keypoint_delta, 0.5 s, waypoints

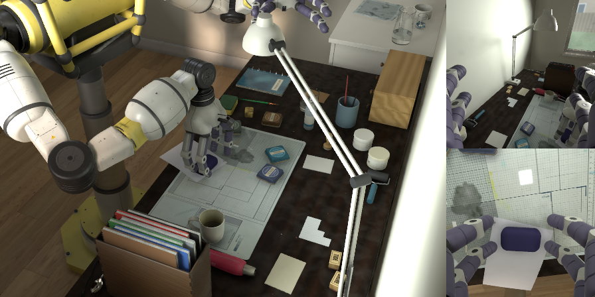R -58 1155 1332, 9 99 -5, -52 0 -85, 100, tips 29 -63 234, 29 63 235, -29 62 235, -29 -62 235. L 210 743 1547, 0 7 -100, -100 -3 0, 202, tips 29 117 235, 29 -117 234, -29 -117 234, -29 117 234. Camera 1953, -1 64 77, 100 1 0

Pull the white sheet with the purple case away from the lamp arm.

R499529500501499494505499502t500500500i500500500m500500500r500500500 L500500500
